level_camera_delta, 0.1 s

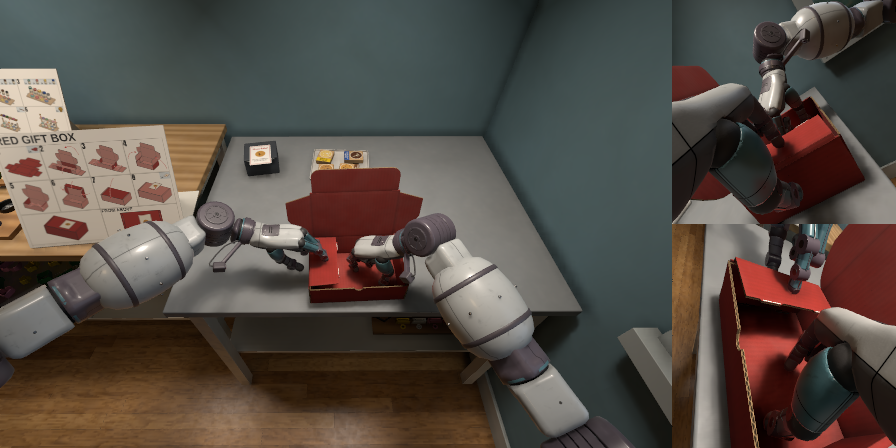R 89 725 468, 0 100 1, -85 0 53, 39, tips 21 16 153, 21 98 154, 9 55 93. L -68 668 470, 50 86 3, -86 50 -4, 34, tips 21 -22 153, 21 -97 155, 8 -54 93. Base. Head 0 48. Camera 748, 0 74 67, 100 0 0

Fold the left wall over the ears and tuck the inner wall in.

R500506500499500499500t501503500i500505500m500500500 L492525499500500495499t500500500i500502500m500500500 B500500500
